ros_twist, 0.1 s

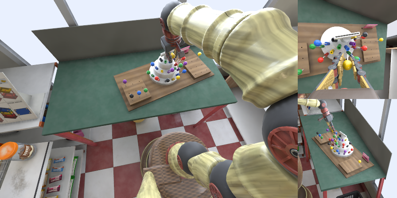R 531 -1 255, 34 -22 -91, 24 -92 32, 21. Camera 38 185 721, 47 -5 -88, -11 -99 0

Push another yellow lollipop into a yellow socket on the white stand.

twist: {linear: {x: -0.055, y: 0.164, z: -0.120}, angular: {x: -0.06, y: -0.30, z: -0.02}}
gripper: {position: 0.012}
